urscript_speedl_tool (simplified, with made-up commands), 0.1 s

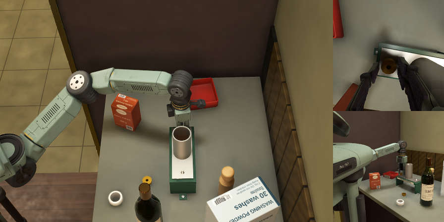R 0 1314 902, 0 100 0, 18 0 -98, 41. Base. Camera 1442, -3 80 60, 100 4 0

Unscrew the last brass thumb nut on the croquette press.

speedl(in_tool([0.000, 0.000, 0.000, -0.01, 0.01, 2.06]), a=5)
rq_move(167)
set_base([0.000, 0.000, 0.00])
